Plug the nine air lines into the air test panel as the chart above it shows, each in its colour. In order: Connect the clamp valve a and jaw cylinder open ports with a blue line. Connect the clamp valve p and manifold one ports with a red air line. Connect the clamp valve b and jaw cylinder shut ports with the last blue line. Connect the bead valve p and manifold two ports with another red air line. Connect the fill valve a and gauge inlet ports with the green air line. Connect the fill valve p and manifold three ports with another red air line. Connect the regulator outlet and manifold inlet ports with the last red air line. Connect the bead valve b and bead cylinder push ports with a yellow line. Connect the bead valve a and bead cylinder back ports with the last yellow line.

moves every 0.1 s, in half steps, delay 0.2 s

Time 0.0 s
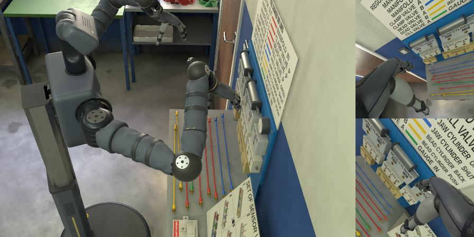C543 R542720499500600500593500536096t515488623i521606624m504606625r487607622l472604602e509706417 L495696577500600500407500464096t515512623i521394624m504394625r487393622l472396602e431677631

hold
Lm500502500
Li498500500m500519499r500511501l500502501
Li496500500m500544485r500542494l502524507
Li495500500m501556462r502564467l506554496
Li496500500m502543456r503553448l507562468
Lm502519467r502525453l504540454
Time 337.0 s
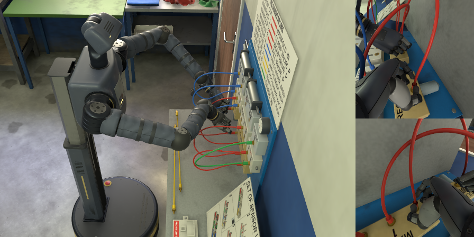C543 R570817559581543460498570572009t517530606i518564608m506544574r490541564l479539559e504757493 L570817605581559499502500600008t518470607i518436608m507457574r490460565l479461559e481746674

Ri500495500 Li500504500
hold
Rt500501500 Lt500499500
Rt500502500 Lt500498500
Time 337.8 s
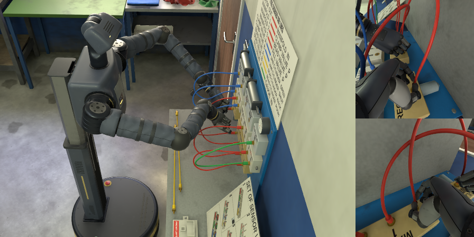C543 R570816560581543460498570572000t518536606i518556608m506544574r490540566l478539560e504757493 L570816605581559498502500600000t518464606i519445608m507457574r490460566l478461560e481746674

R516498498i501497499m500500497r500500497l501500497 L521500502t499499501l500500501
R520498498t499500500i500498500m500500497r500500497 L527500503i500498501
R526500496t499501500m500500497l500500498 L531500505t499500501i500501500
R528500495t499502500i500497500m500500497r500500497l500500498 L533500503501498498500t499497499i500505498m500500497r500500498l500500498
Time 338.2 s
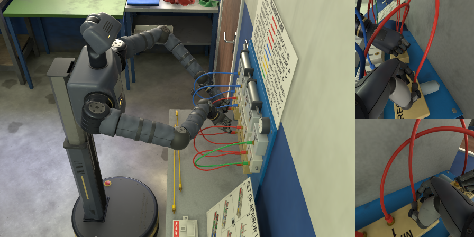C543 R571816560581544461498569572000t519536604i519554606m507544570r490540562l479540556e504757494 L571816605581559498502500600000t519462605i519444607m506457574r490460566l479461560e483745672

R532500492m500500497l500500498 L527504503t500494497i501508496r500500497
R534500491t499503500i500496500m500500497r500501497l500501498 Lt500492496i502510496m501500497l501500497
Rt499504500m500500497l500501498 Lm500500497r500500497
Ri501496500r500501498 Lt499492497m500500497r500500497l501499497
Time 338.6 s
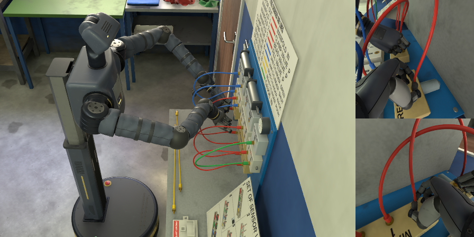C543 R571816560581544461497569572000t519536604i519553605m507544567r490540559l479540554e504757494 L572816605581559498502500600000t519461604i519445606m506457572r490460564l479461558e483746671

Rt499505500m500501498r500501498l500501498 L521506502m500500497
Rm500501498 L519506502i498508497m500500497r500500497l500500498
R528502490i500495499r500501499 L515506500t498493498m500500497r500500497l500500498
R523504492t499504500 L511504500r500500498
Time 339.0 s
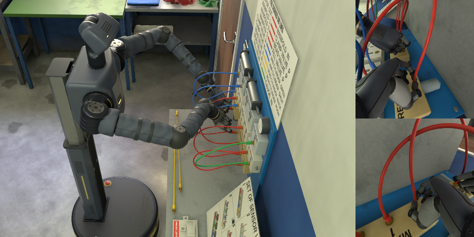C543 R572816560581544461497569572000t519537603i520553605m507544564r490541557l478541552e504757494 L573816605581558499502500600000t520461603i522445606m506457569r490460561l479460555e483746672

R521504492t499501501i500499501m500499502r500500501l500499501 Lt499497499i500504499m500500501r500499500l500499500
Rt499496502i499506502m500499506r500499506l500499503 Lt499504501i500496501m500501503r500500502l500500504
Rt498493503i498511502m500499509l501497506 Lt499509503i499491501m500500507r500499505l500501503
Rt498492504i498512502m499501508l501498507 Lt498509502i498489502l500500502
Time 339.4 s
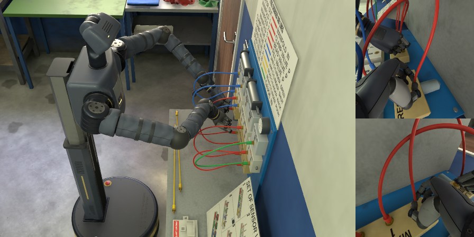C543 R571816560581544461497569572000t519537604i520553605m507544564r490542557l478541552e505757494 L572816605581558499502500600000t519462604i519445606m506457567r490460559l479460554e483746672

Rt497491504i497512503m500500503r500500502l501499505 Lt498510503i498490502r500500504l500500502
Rt496491505i499506502m500500502r500500502 Lt497509503i499495501m500500502l500500502
Rt495491505i500501501m500500502r500500502 Lt497509504i500499500m500500501r500500502
Rt494492505i500498500m500500503r500500502l500500501 Lt499501501i500501500l500500502
